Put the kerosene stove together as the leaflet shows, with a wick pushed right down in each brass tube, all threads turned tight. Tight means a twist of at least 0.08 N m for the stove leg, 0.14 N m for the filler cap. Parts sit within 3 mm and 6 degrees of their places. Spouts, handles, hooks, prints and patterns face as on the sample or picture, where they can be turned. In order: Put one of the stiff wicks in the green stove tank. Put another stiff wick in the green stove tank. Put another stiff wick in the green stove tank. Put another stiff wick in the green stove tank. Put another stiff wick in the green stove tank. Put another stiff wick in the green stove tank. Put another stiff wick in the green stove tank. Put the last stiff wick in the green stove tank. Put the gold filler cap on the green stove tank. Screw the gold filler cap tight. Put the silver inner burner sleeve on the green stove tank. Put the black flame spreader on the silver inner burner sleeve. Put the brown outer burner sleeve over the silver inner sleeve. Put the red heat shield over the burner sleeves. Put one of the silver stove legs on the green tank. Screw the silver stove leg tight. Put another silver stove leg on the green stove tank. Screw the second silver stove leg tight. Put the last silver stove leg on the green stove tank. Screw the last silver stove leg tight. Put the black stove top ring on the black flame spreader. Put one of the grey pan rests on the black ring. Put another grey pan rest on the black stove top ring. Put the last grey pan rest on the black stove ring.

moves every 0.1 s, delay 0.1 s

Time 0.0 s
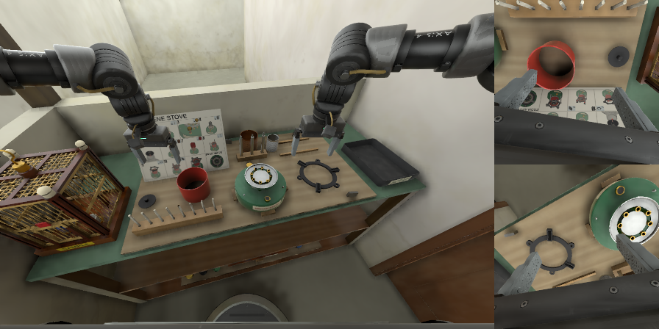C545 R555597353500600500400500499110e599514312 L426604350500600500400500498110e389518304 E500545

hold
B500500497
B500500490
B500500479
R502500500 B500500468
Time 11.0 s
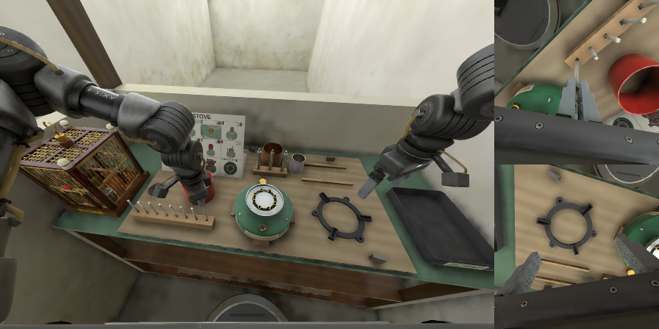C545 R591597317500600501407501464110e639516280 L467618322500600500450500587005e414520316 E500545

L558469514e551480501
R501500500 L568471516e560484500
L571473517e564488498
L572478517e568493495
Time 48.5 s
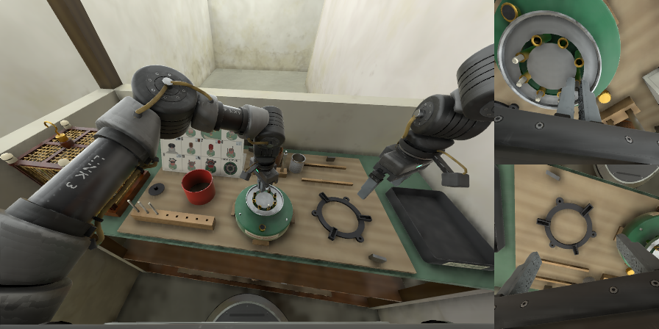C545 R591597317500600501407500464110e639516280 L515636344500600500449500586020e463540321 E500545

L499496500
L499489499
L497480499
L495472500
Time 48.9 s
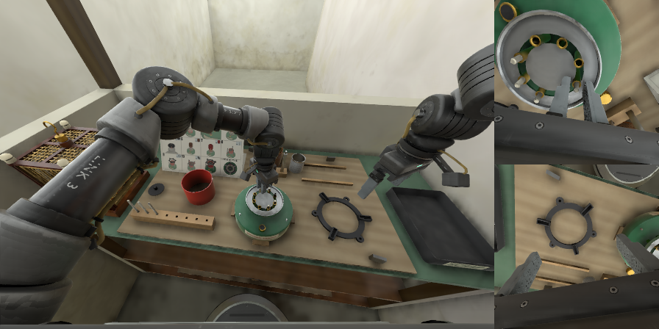C545 R591597317500600501407500464110e639515280 L514634344500600499449500586019e463538321 E500545

L485472498
L471480496
L454491493e454486505
L440499491500501500500e442489505
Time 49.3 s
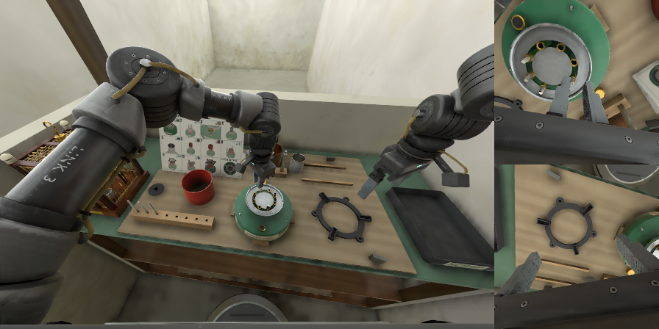C545 R591597317500600501407500464110e638516280 L505625343500600500449500586019e451531322 E500545

L430503489e432492503
L426504488e429494499
L425504488
L424504488
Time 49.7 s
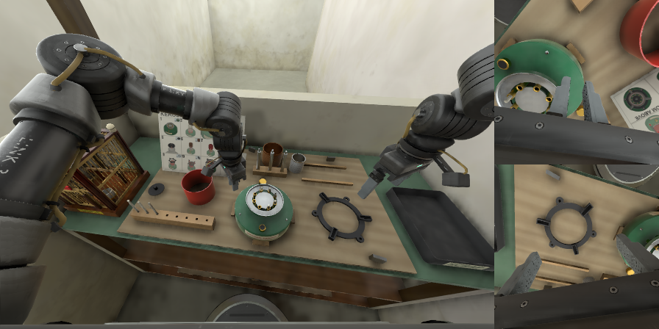C546 R591597317500600500407500464110e639515280 L481626339500600500450500587019e425528321 E500545

L426504488
L425504488e431499479
L425504488e433500474
L426504488e437501470
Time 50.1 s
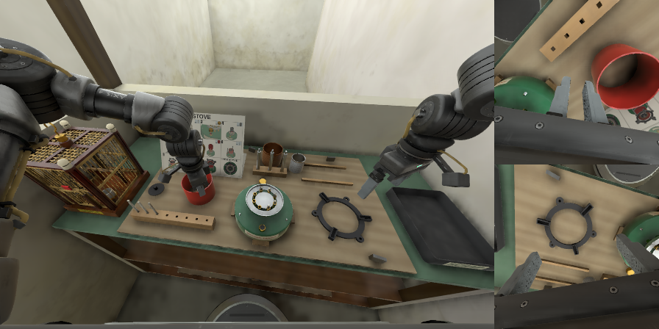C546 R591597317500600500407500464110e639516280 L452627333500600500450500587019e398529313 E500545

L429505488e440503467
L434504489e445507466
L443503491e452514468
L454503492e461515472
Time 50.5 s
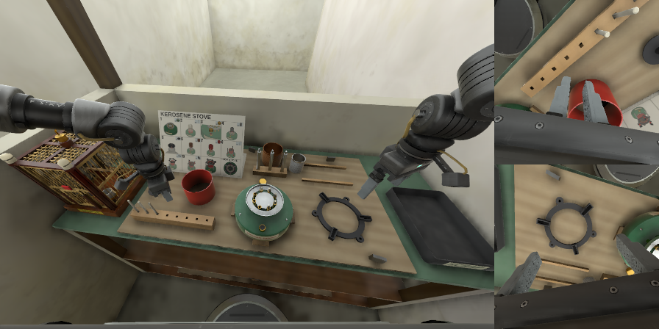C545 R591597317500600501407500464110e639516280 L424629328500600500450500587019e377532300 E500545

L466502495
L478501497
L488500498
hold
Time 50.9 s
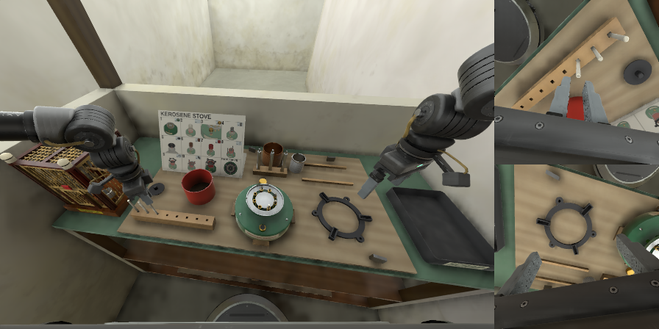C545 R591597317500600501407500464110e639515280 L414629327500600500450500587019e369534294 E500545

L499500500
hold
hold
L501507499
L501514499
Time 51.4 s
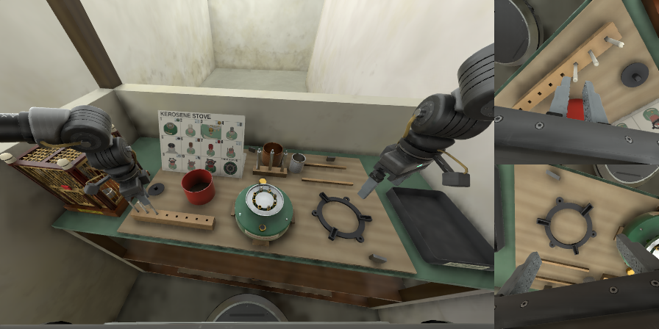C545 R591597317500600501407500464110e639515280 L413629327500600500450500587019e369535294 E500545

L501517499
L500515500500500499480
hold
L500504499
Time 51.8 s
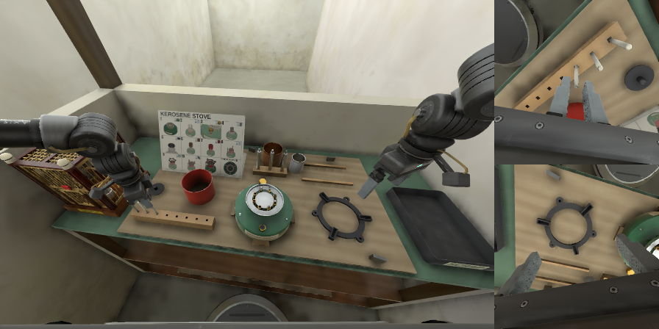C546 R591597317500600500407500464110e639515280 L413635326500600499450501587013e369539295 E500545

hold
L500499499
L500494500
L500487500
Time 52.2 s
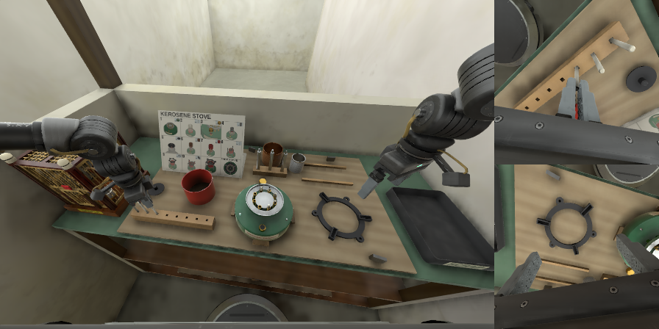C545 R591597317500600501407500464110e639515280 L413636326501600500450501587005e369538294 E500545

L500474500
L502463500e500476492
L509460500
L519465499
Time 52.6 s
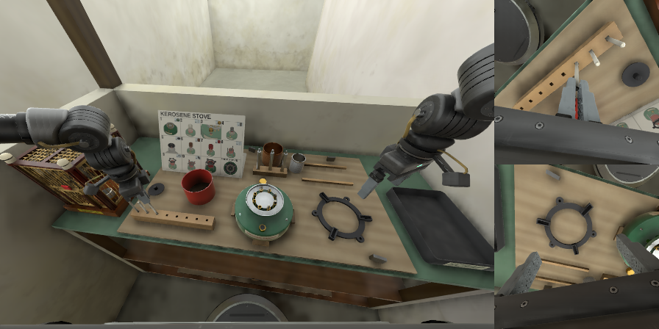C545 R591597317500600501407500464110e639515280 L414625326501600500450501587005e369531292 E500545

L535475499
L550482500
L563487499e546482531
L569487498e554482532
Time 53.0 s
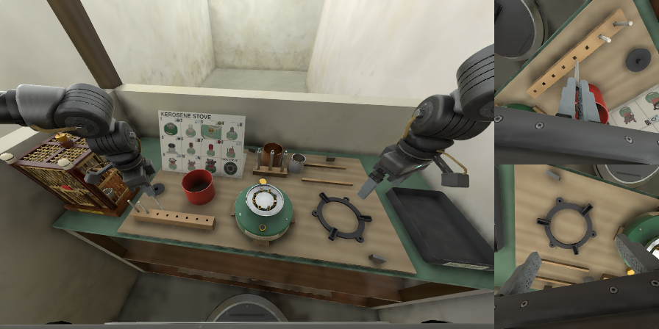C545 R591597317500600501407501464110e639516280 L431615326500600500450500586005e381524300 E500545

L572487498e558483530
L573487498e561485527
L572488498
L572487498
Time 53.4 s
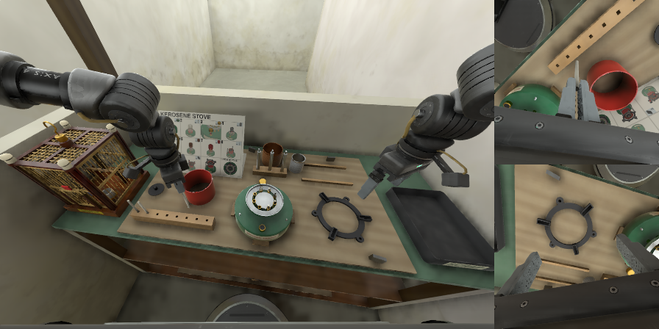C545 R591597317500600501407500464110e639515280 L455611326500600500450500587005e404518311 E500545

L571487498
L572487498
L570488498e566492505
L569488498e565492500
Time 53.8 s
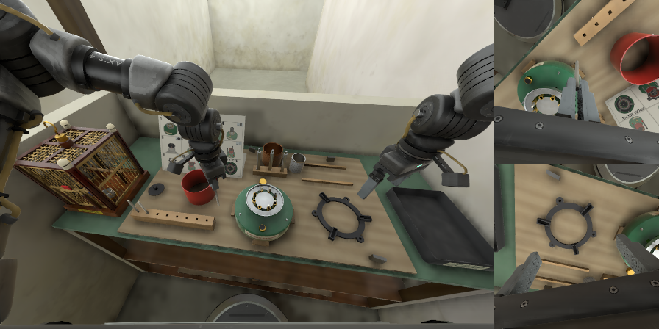C545 R591597317500600501407500464110e639515280 L483606326500600499450501586005e428515316 E500545

L563488499
L554491499
L541498499
L530506499
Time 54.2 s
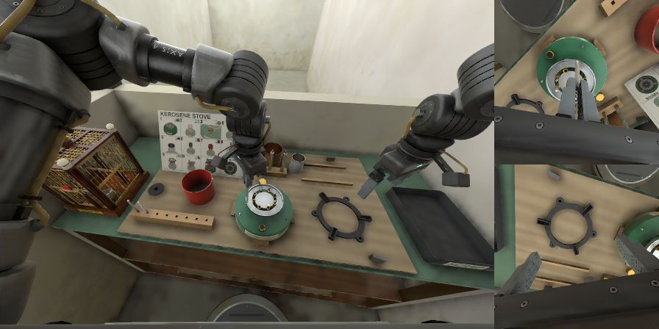C545 R591597317500600501407500464110e638515280 L506602325500600499450501587005e449514315 E500545

L517511500
L507511500
L501507500
hold
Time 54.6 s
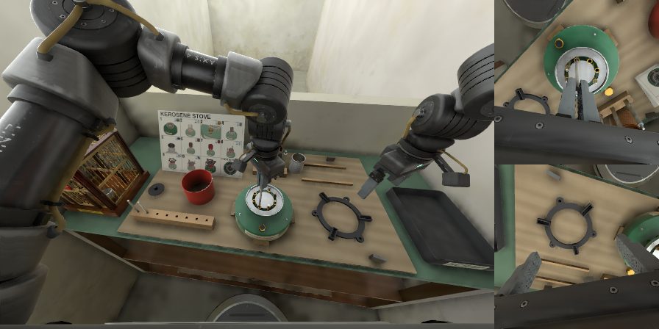C545 R591597317500600501407500464110e639515280 L512606325500600500450501587005e454517316 E500545

hold
hold
L500504500
L500509501
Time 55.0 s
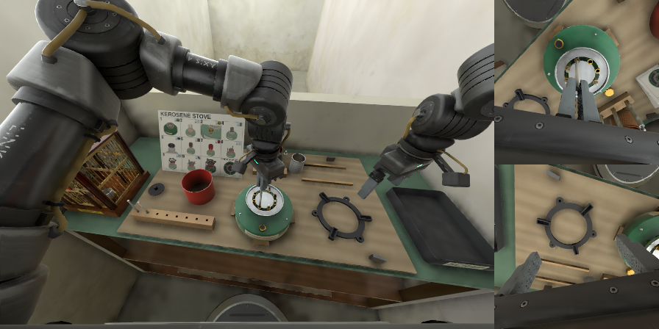C545 R591597317500600501407500464110e639515280 L512607325501600500450501587005e454517316 E500545

L500515501
L500520501
L499529499e505516506
L499539500
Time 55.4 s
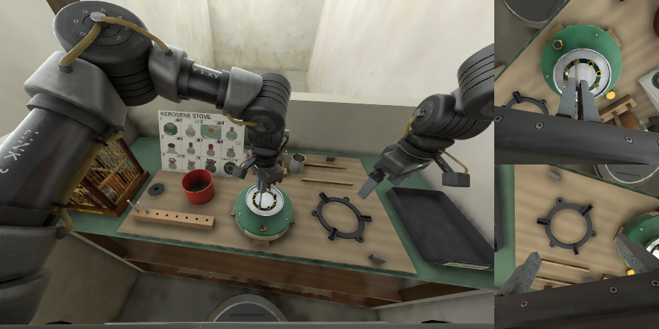C545 R591597317500600501407500464110e639516280 L512615326501600500450500586005e455522318 E500545

L499546500
L499547500
L499540500
L499532500
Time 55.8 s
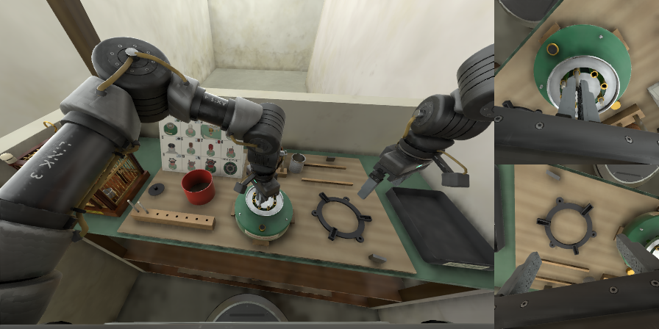C545 R591597317500600501407500464110e639516280 L512630326501600500450501587005e457532321 E500545

L499523500
L499517500
L499510500
L499506500
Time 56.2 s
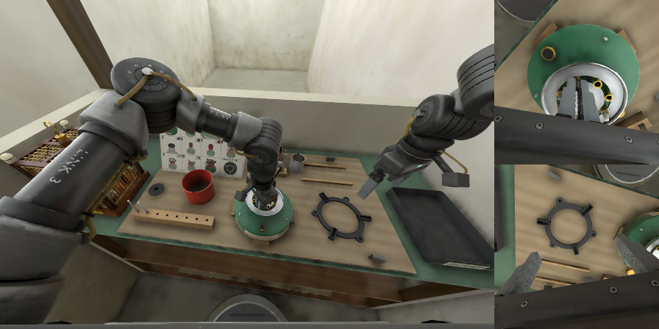C545 R591597317500600501407500464110e639516280 L512635326501600500450501587005e457537322 E500545

hold
hold
L499505500500500501514
hold
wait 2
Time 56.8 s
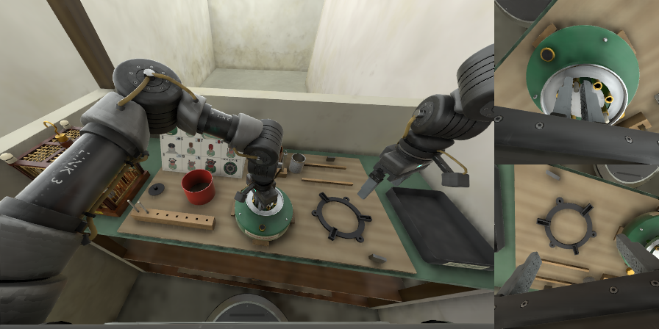C545 R591597317500600500407500464110e639515280 L512636325500600500450500587019e458537322 E500545

hold
hold
L500496499
L500491500
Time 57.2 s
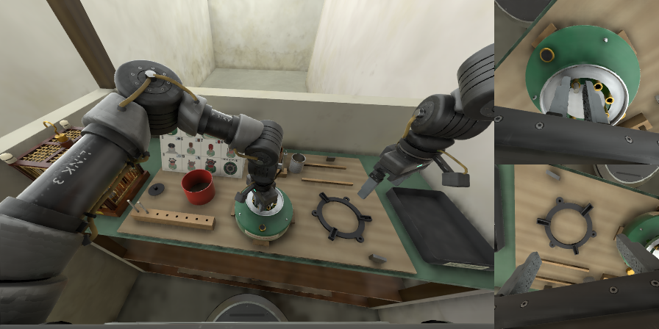C545 R591597317500600501407500464110e639515280 L512636325500600500450500587019e458537322 E500545

L499482500
L497473500e493478496
L491473500e488477496
L483482501e482483499
